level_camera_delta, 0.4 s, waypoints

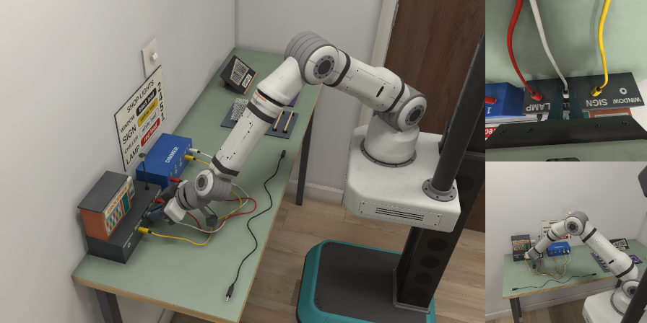R -221 920 897, -72 66 22, -29 0 -96, 10. Camera 971, 1 64 77, 100 -1 0

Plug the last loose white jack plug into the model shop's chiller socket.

R502499500500500500511
